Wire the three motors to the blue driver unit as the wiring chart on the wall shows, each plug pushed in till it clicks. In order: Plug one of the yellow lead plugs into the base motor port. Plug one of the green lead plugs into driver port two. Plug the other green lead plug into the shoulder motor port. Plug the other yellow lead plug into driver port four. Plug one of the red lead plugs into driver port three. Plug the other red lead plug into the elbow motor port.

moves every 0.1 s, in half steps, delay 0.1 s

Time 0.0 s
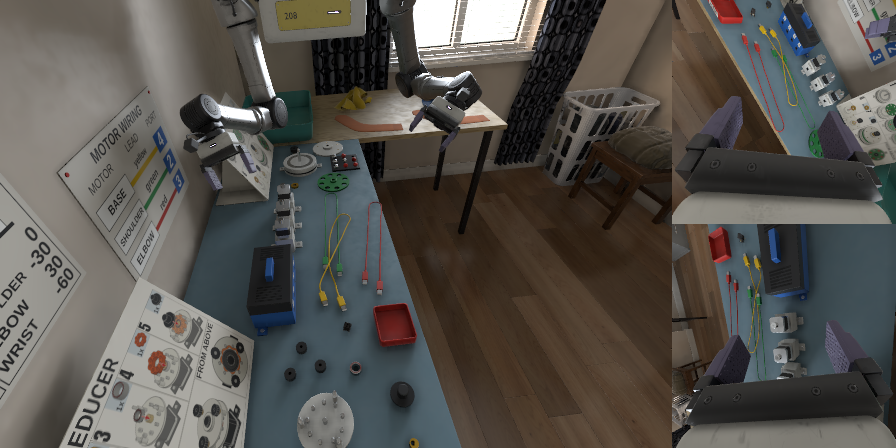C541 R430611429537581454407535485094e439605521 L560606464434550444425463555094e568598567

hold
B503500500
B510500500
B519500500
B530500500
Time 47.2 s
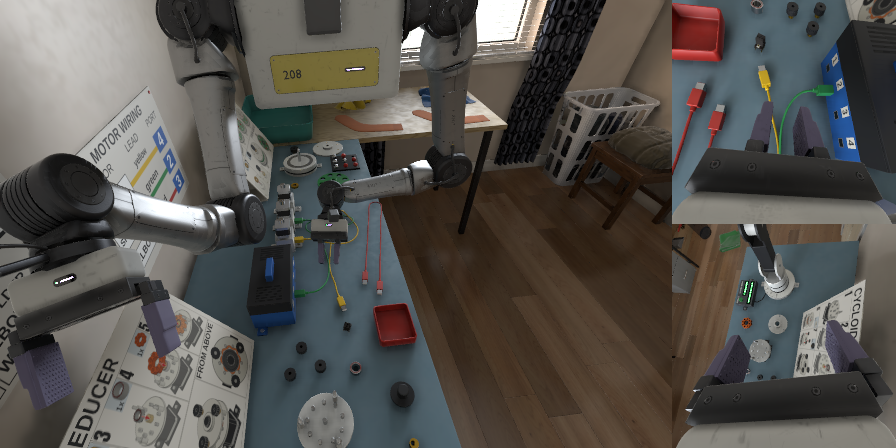C541 R443573287534566433408509462094e445600375 L488657393496559419400500504028e570614442

L522508446500464500500e464506483
L519508449500466500500
L516506460499472498500
L510504475500480500500
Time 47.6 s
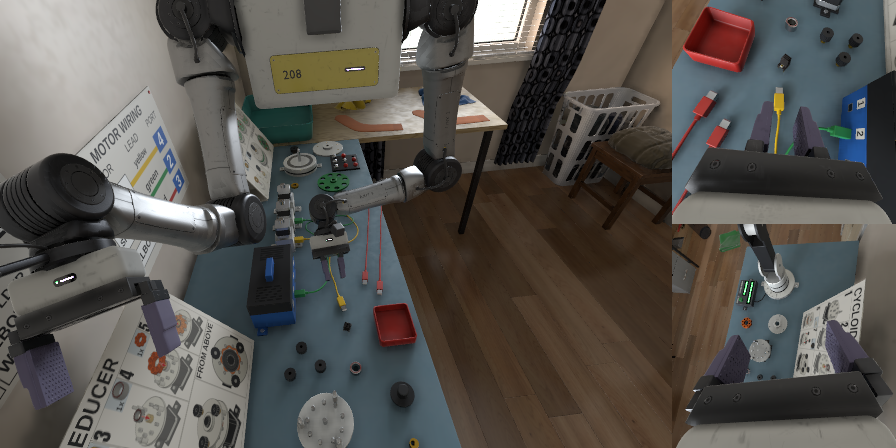C541 R443573287534566433408509462094e445600375 L493659382518559421403500478028e562616440

L505502488
L502500496500498500500
L500500500
hold
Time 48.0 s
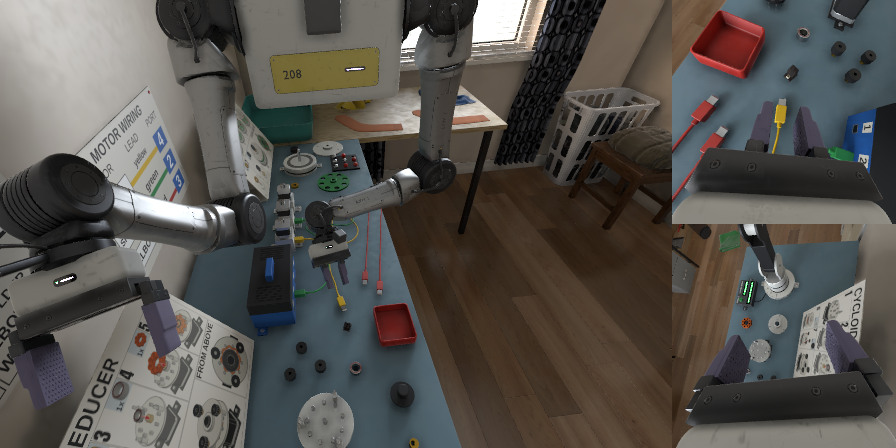C541 R443573287534566433408509462094e445600375 L494659378525559423405500469028e559616439

L500500500
hold
L502506496
L502520493
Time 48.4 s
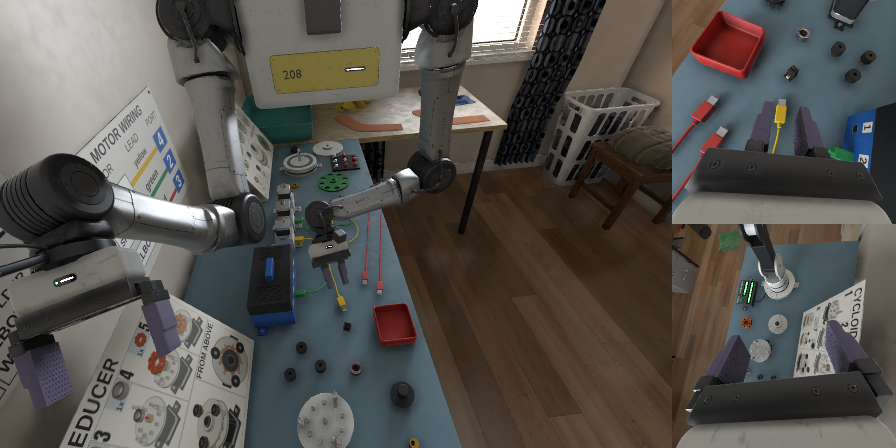C541 R443573287534566433408509462094e445600375 L494659378525559423405500469028e559616439

L502530490
L504534489
L505532488
L504528489
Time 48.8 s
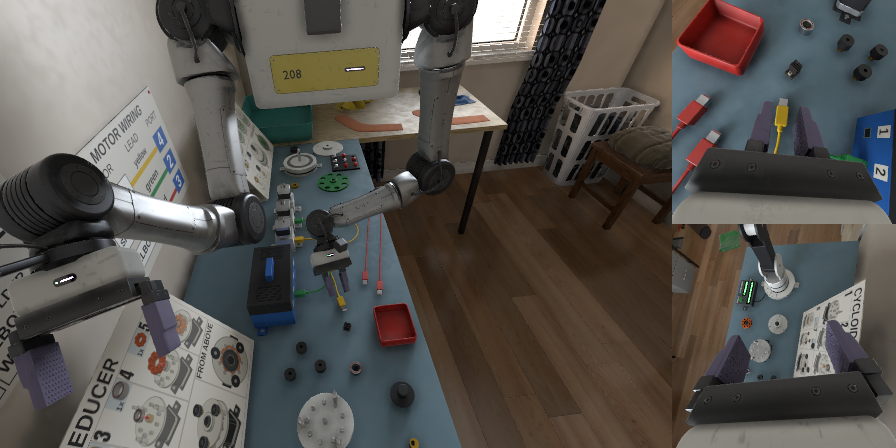C541 R443573287534566433408509462094e445600375 L495666376525559423405500469028e558616437

L503522492
hold
hold
hold
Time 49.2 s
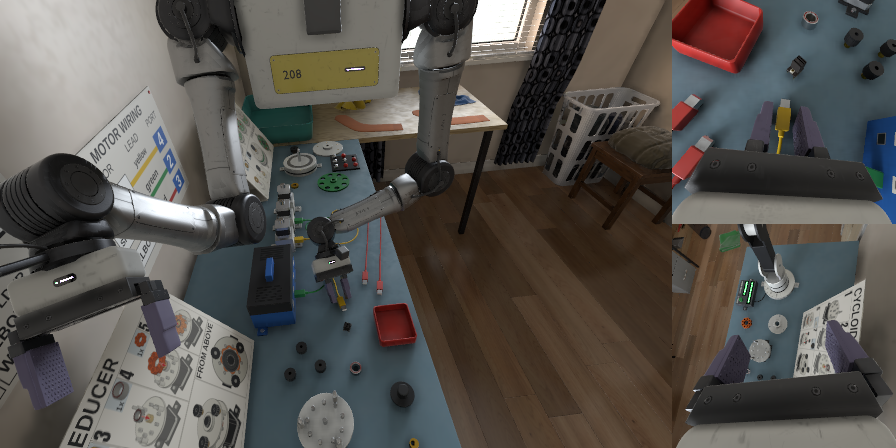C541 R443573287534566433408509462094e445600375 L496669375525559423405500469028e557616436

L498500501500500500472
hold
hold
hold
hold
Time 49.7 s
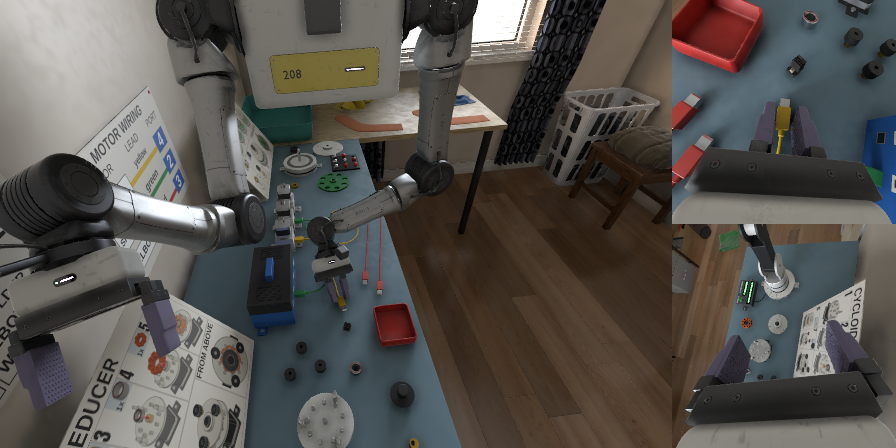C541 R443573287534566433408509462094e445600375 L495669375525559423405500469018e557616436

hold
hold
hold
L498488501500504500500
L497468503500512500500
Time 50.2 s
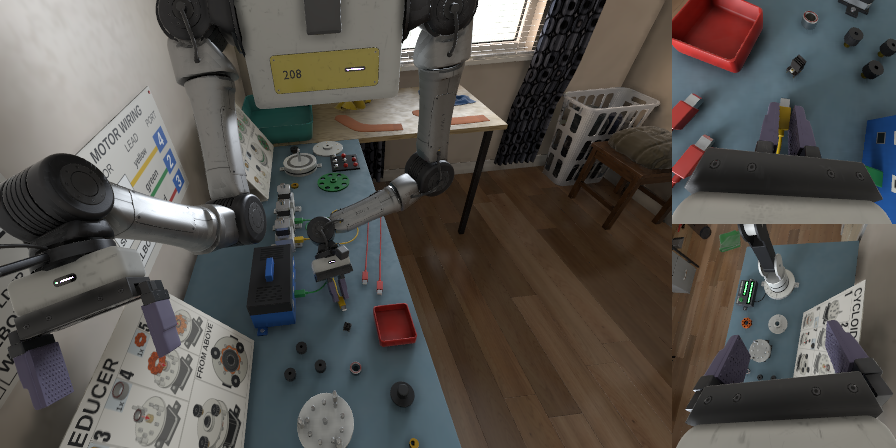C541 R443573287534566433408509462094e445600375 L495669375525559423405500469015e557616436

L495452507500522500500
L491448511500532500500
L487460516500536500500
L486478517499538498500
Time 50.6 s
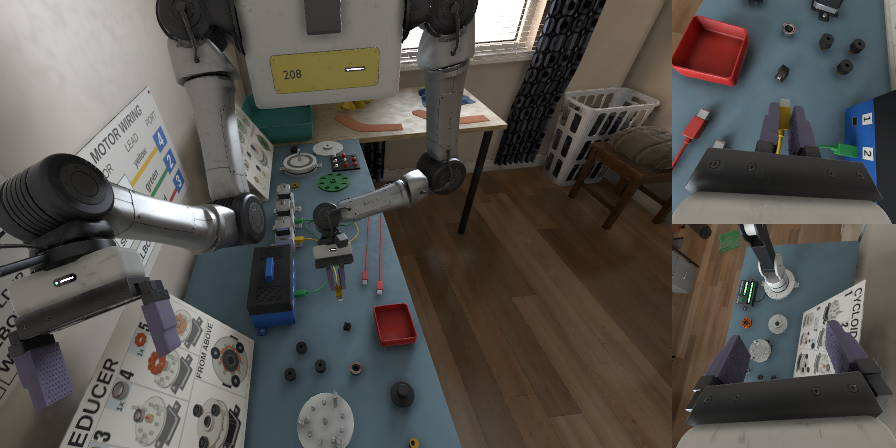C541 R443573287534566433408509462094e445600375 L494659377510559420401500487015e564615436

L484494519500538500500
L486500520500538500500
L487500522500538500500
L486500520500538500500
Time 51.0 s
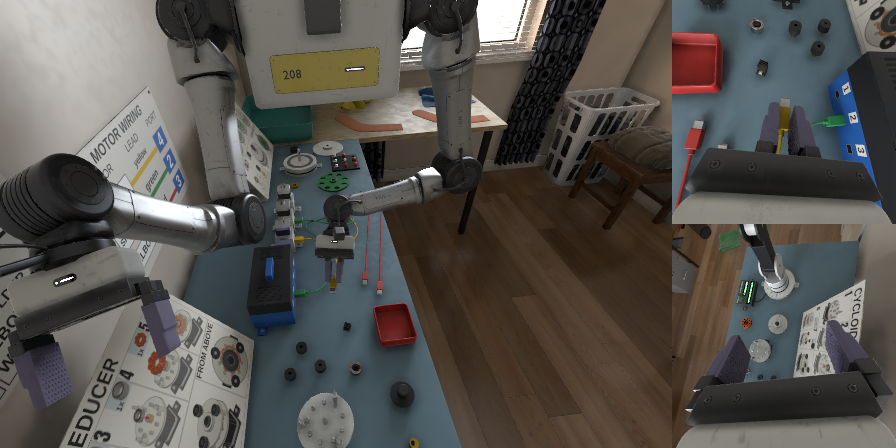C541 R443573287534566433408509462094e445600375 L491658381488559420401501515015e574614434

L486500520500538500500
L486500520500538500500e536484469
L487500522501538502500
L489500520501538502500
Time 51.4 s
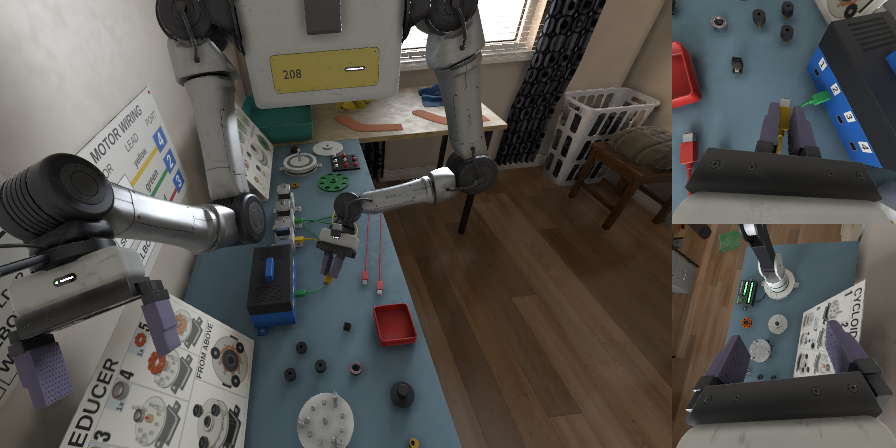C541 R443573287534566433408509462094e445600375 L488658386467559426409501542015e581611429

L487500525500538500500
L487502525500538500500
L487500525500538500500
L488500523500538500500
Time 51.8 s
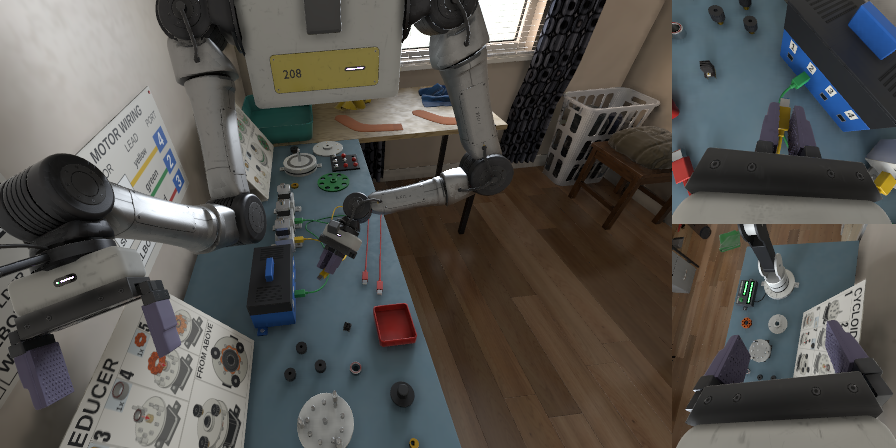C541 R443573287534566433408509462094e445600375 L485658391447559439424500565015e587608423

L488500523501538502500
L488500523501538502500
L490500525500540500500
L490500525500540500500
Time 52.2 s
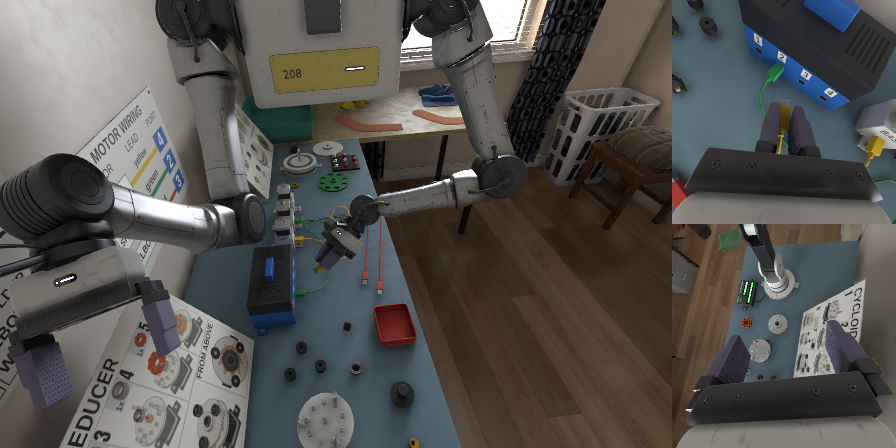C541 R443573287534566433408509462094e445600375 L483658396432559456446500584015e591604414

L488502523500538500500
L487502525500538500500
L483512523500538500500
L476530515502538499500
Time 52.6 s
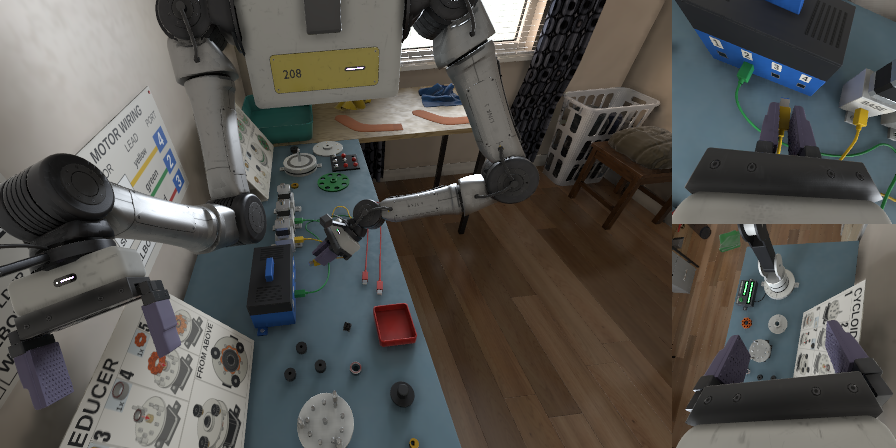C541 R443573287534566433408509462094e445600375 L480658401422559477471501596015e591600403

L467536508502530499500
L463526500500518500500
L470514499500508500500
L484506500500504500500
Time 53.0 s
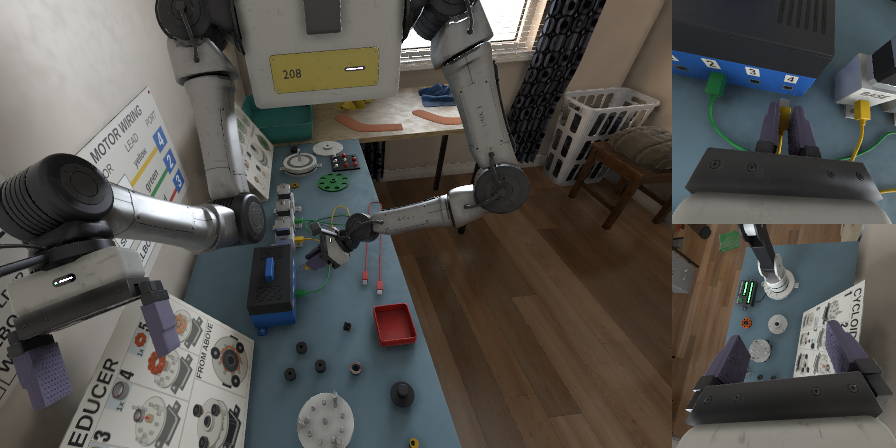C541 R443573287534566433408509462094e445600375 L473665403419559492490500599015e581599393

hold
hold
hold
L496498501
L492498499500500503500
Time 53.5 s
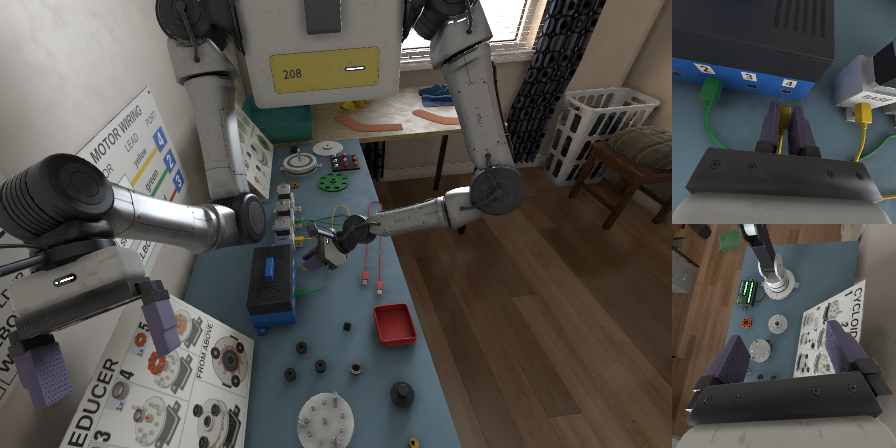C541 R443573287534566433408509462094e445600375 L472665403419559492491500600015e580599392

L486500499
L485500497
L483498499
L483500499
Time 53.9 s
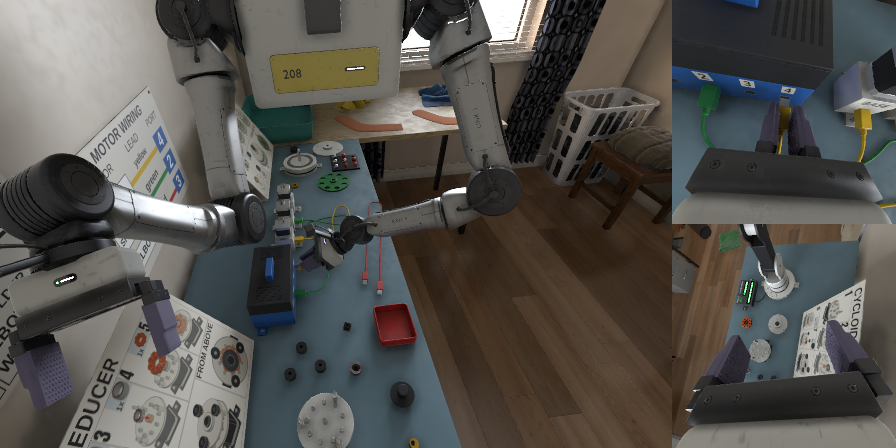C541 R443573287534566433408509462094e445600375 L470665402419558492491500600015e578600393

L480500499
L476500497
L475500495
L470500496
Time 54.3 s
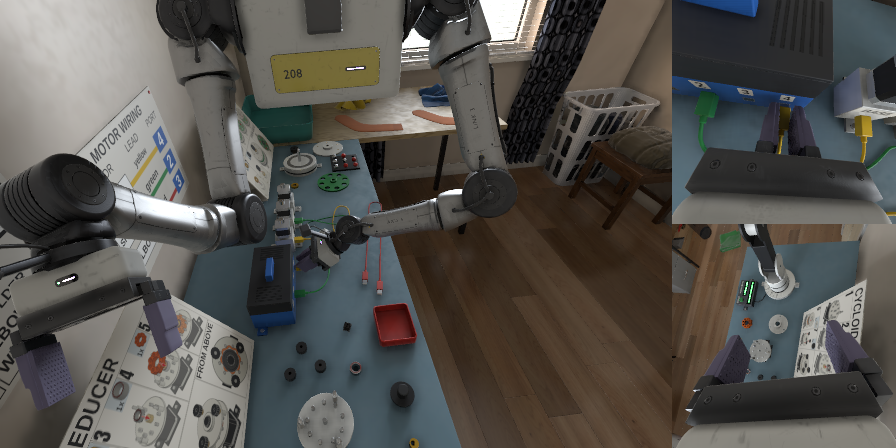C541 R444574287534566433408509462094e445599375 L467665402419558492491500600015e575600391

hold
hold
L487498498
L496498498
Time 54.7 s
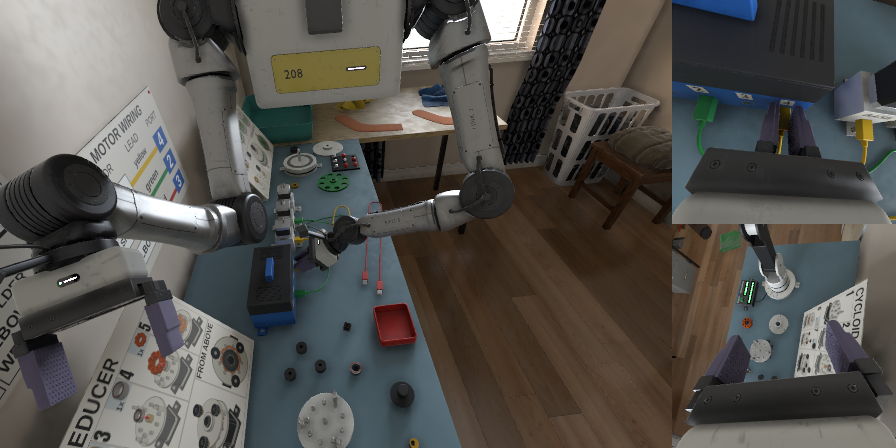C541 R444574287534566433408509462094e445600375 L466665402420559492491500600015e574600391

L503498500
L507498502
L508498501
hold
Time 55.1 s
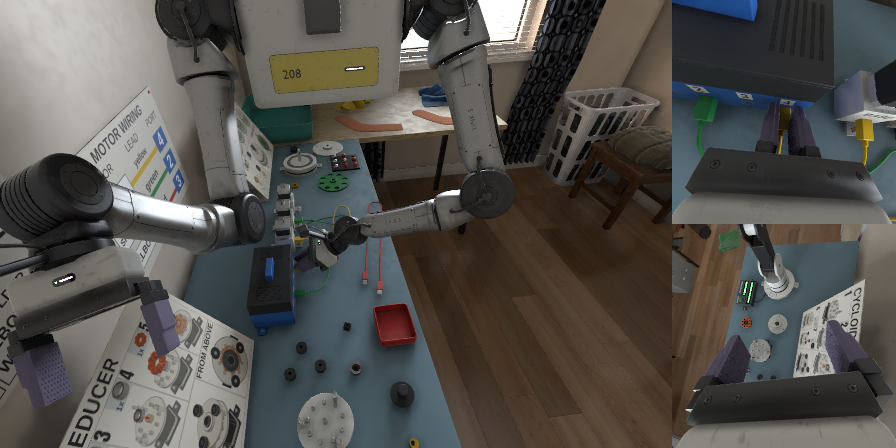C541 R443573287534566433408509462094e445600375 L466665402419558492491500600015e575600392

hold
L508498501501500502513
hold
hold
hold
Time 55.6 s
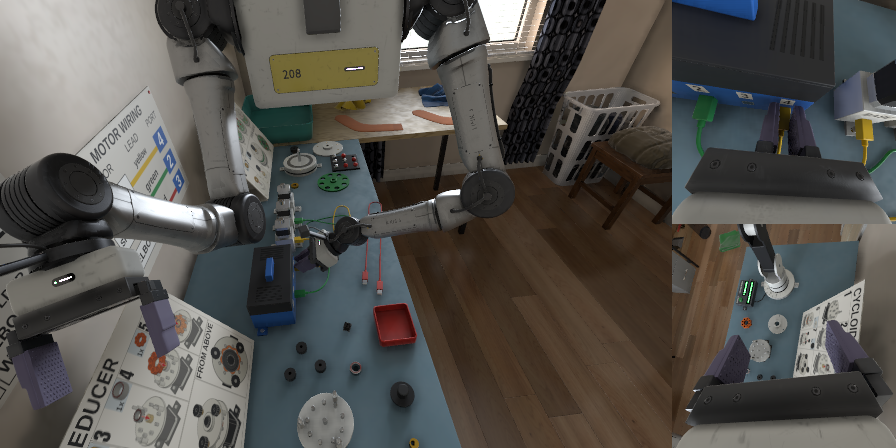C541 R443573287534566433408509462094e445599375 L467665402418557493491500600018e576601392

hold
hold
L508490501500496500500
L521470500499488498500
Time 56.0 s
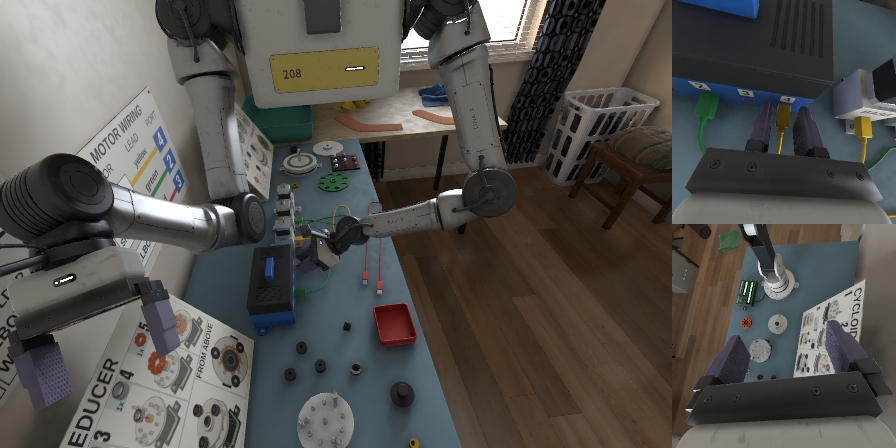C541 R443573287534566433408509462094e445600375 L467665402418557493491500600028e576600392

L537458500499478498500
L544454499500470500500
L547466499500464500500
L543484497500462500500
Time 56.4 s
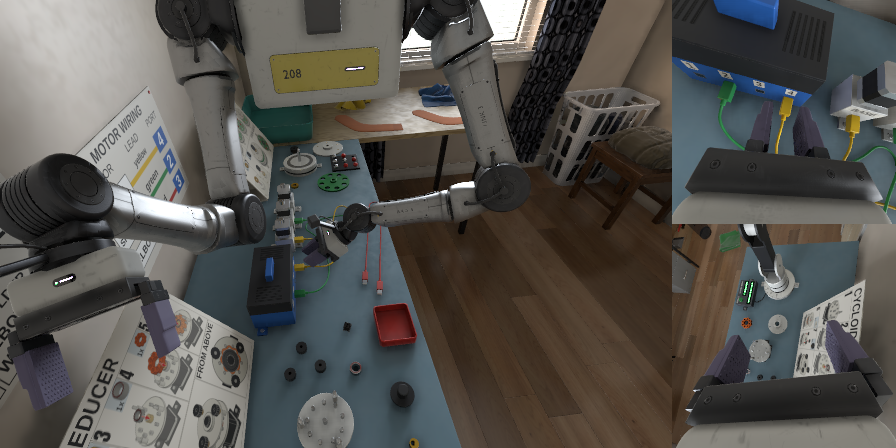C541 R443573287534566433408509462094e445600375 L474657402421558481476500597028e585600397

L539498496500462500500
L537502494500462500500
L540500494502462499500
L541500496500462497500
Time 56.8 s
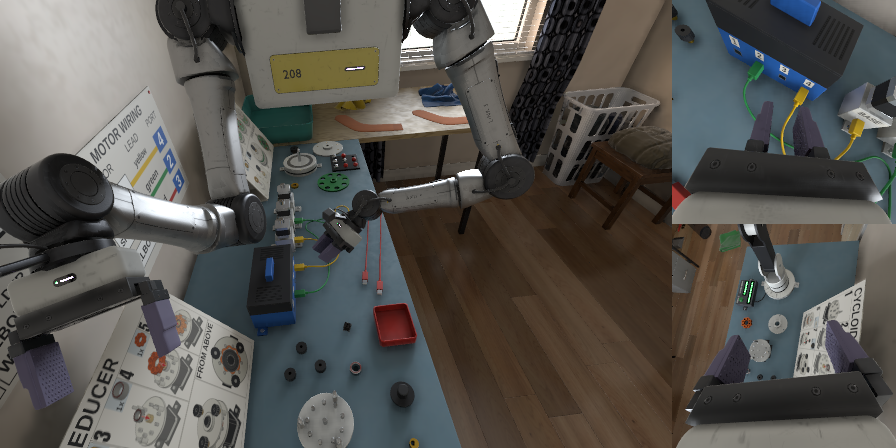C541 R443573287534566433408509462094e445599375 L483655401429558460451500587028e593602412

L541502496499464498500
L539502496500464500500
L539502496502462499500
L539502496502462499500
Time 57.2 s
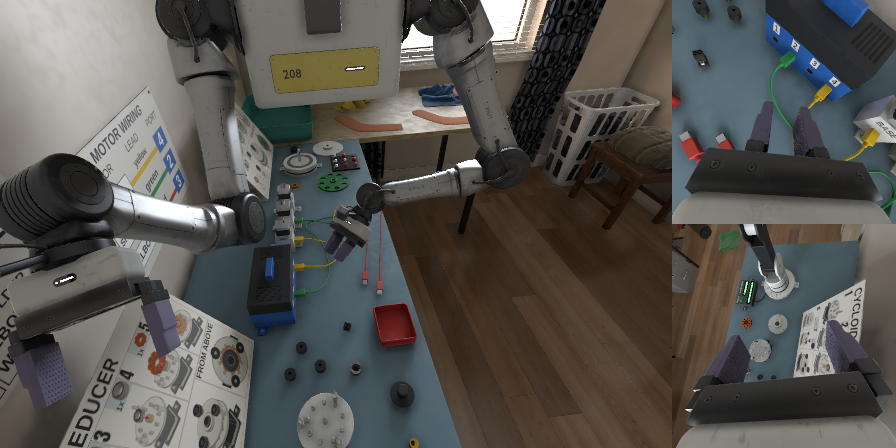C541 R443573287534566433408509462094e445599375 L492655400443559443429500571028e596604425

L540504497500462500500
L541506499500462500500
L541508499502462499500
L540510497502464499500
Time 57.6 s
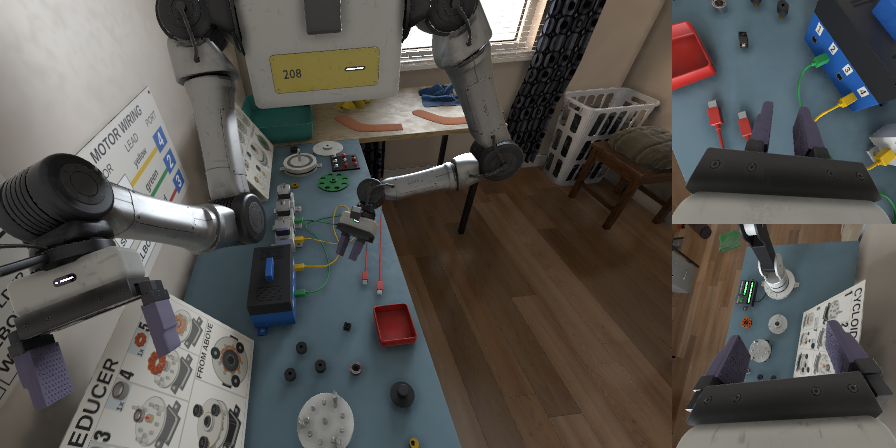C541 R443573287534566433408509462094e445599375 L500656399461560430412500548028e596604435

L540512497502464499500
L540512500502464499500
L534510500500468500500
L524508500500476500500
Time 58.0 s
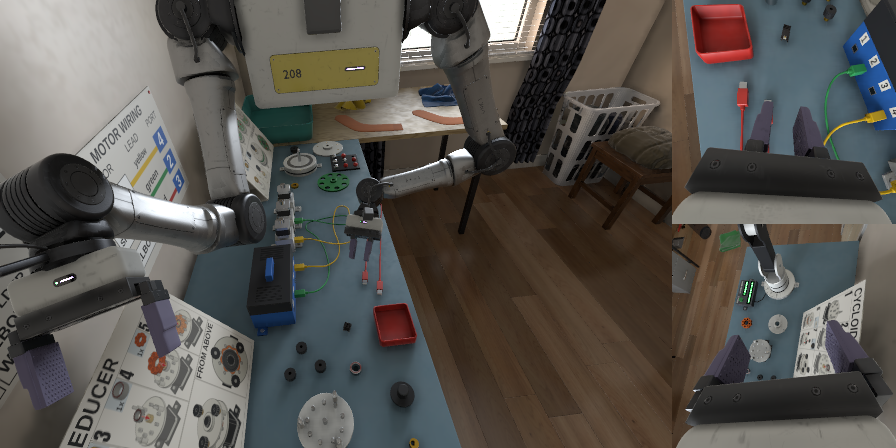C541 R443573287534566433408509462094e445599375 L510658399484561423402500520028e595605444

L516504500500486500500
hold
L502500499500498500500
hold
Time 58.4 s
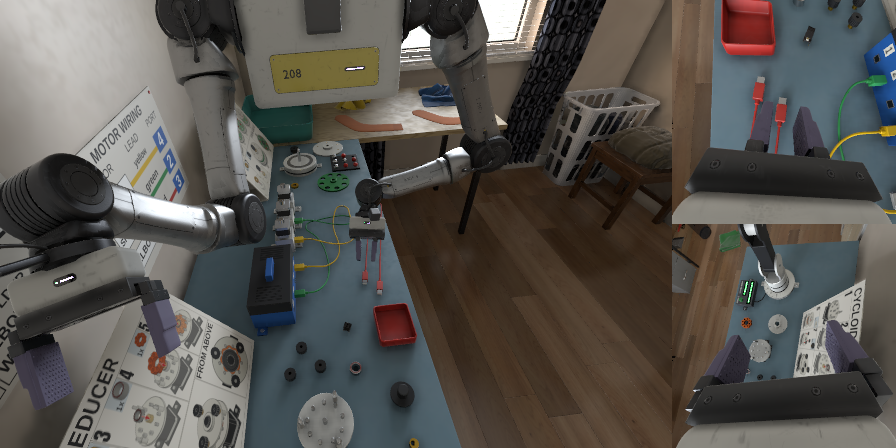C541 R443573287534566433408509462094e445600375 L513659399490561421401500512028e594605445

hold
L499514496
L499526490
L498532486
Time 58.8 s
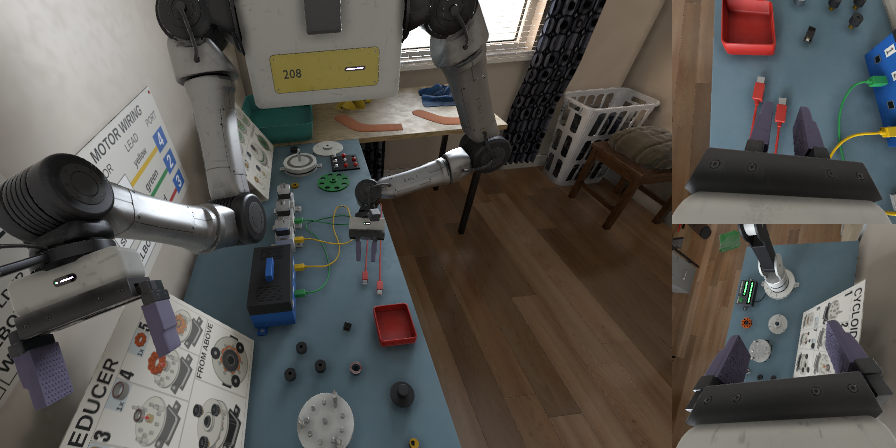C541 R443573287534566433408509462094e445600375 L513661398491561421401500511028e593606445

L498534489
L499532490
L498526491502502499500
L499514493
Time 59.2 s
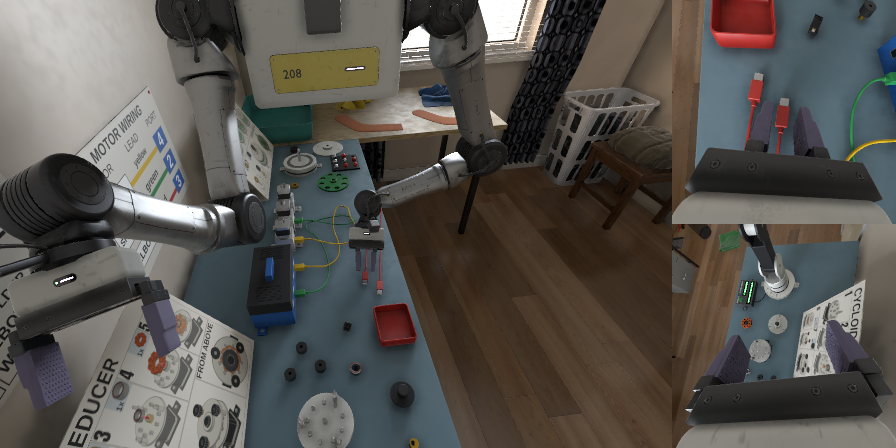C541 R443573287534566433408509462094e445600375 L512667396491561421401500511028e591607443

L500506497
hold
L500500503500500500472
hold
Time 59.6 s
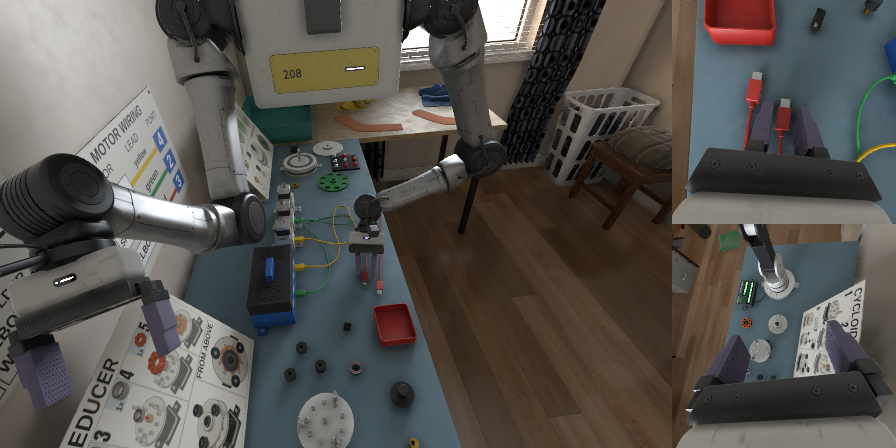C541 R443573287534566433408509462094e445600375 L512669395491561422401500512028e590608443

L500500500
hold
hold
hold
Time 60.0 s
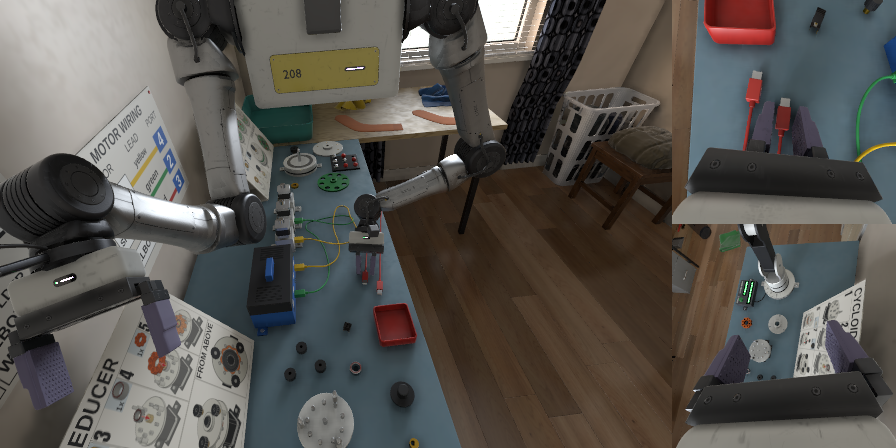C541 R443573287534566433408509462094e445600375 L512669395491561422401500512016e590608443

hold
hold
L500496500
L494478500500508500500
L489458499500518500500
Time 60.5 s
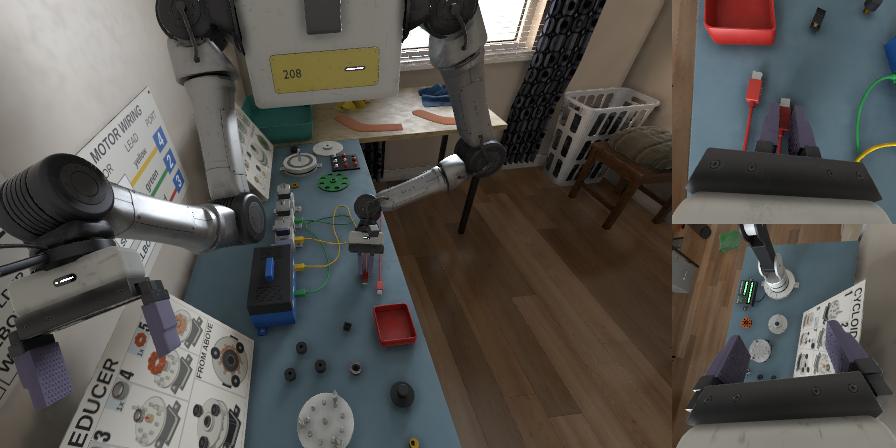C541 R443573287534566433408509462094e445600375 L512668395490561422401500513015e591607442

L483450496500528500500e533486471
L476452494498534501500
L471468494498536501500
L466486495500538500500
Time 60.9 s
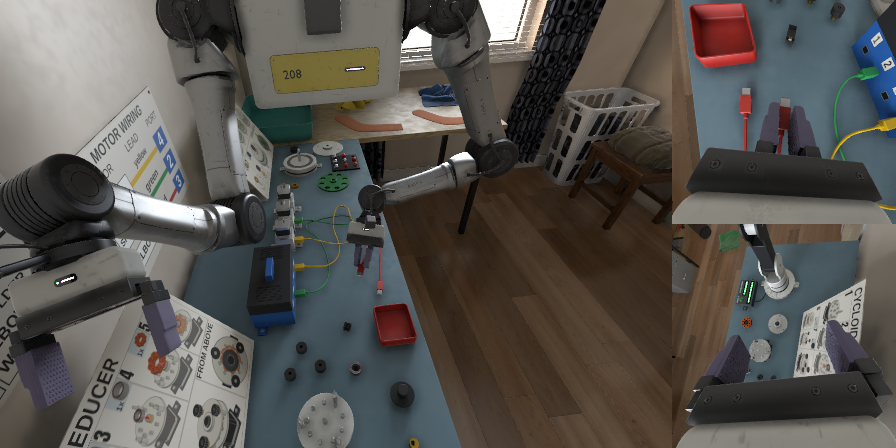C541 R443574287534566433408509462094e445600375 L508659394476561425405500530015e596605438

L464498495500538500500
L464500495500538500500
L464500495500538500500
L465500496501538502500
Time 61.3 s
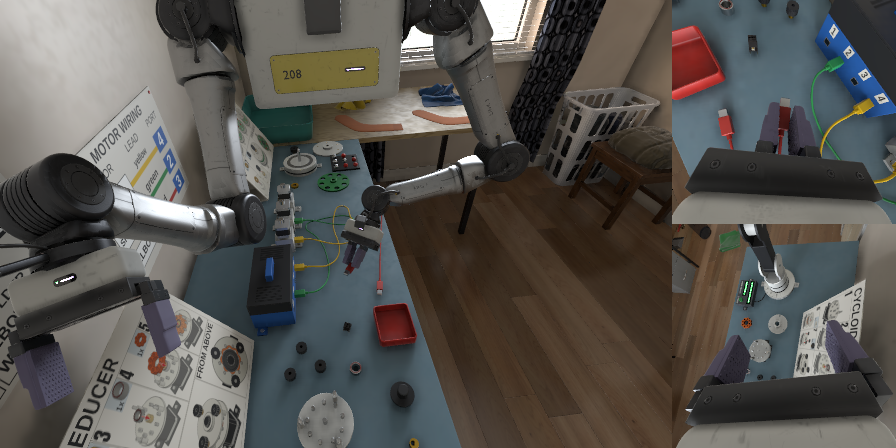C541 R443573287534566433408509462094e445600375 L500658393454561435419501558015e598603427

L466500495501538502500
L466500495500538500500
L465500496500538500500
L465500496500538500500
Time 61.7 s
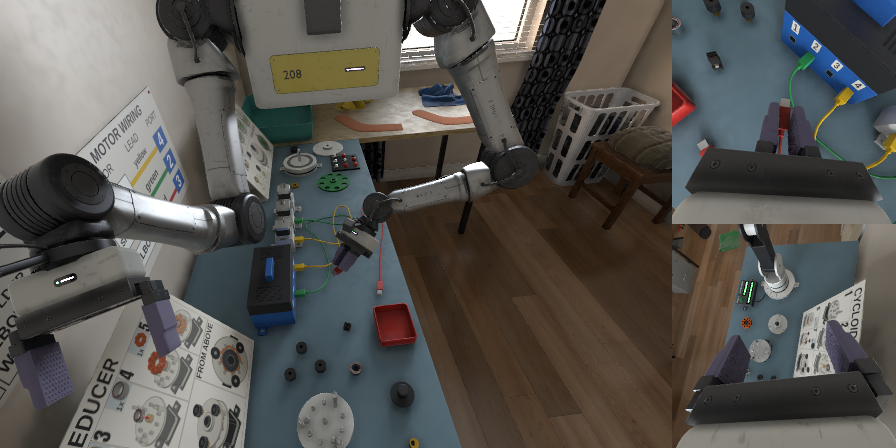C541 R443573287534566433408509462094e445600375 L494658392440561448435500576015e598601418

L465500496500538500500
L466500498500538500500
L466500498502538499500
L466506498502538499500
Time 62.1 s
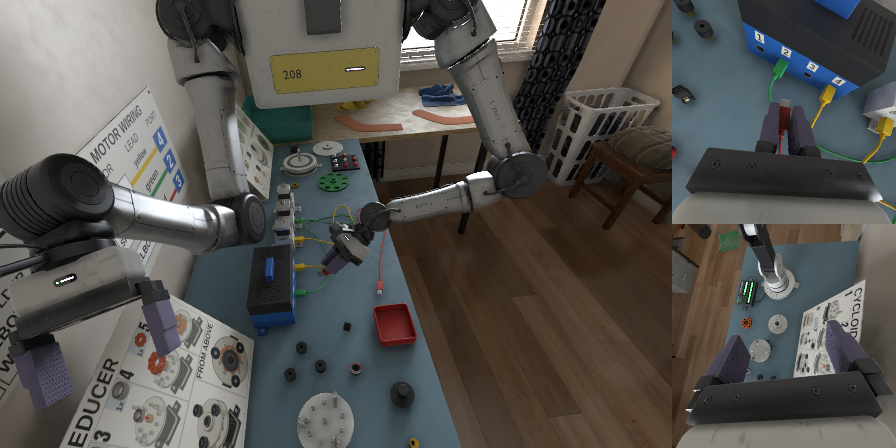C541 R443573287534566433408509462094e445600375 L485658392427561469462501592015e593597399

L465522496500536500500
L465534499500534500500
L460532500500526500500
L463520497500514500500
